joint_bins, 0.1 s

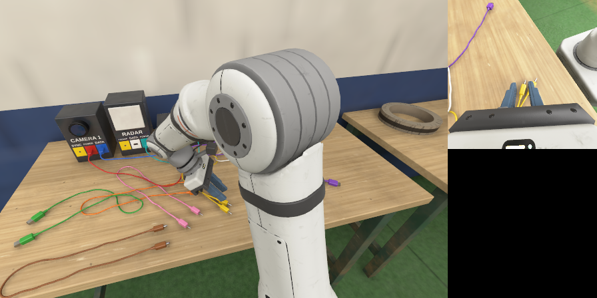R joints -26 13 117 -28 79 145, 412 56 51, -18 -60 -78, -96 29 0, 25. Torso joints 335. Base. Head -12 38. Camera 8 133 530, 77 -16 -61, -20 -98 0

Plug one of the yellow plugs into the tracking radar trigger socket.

134 131 126 134 131 137 57 128 128 128 128 128 128
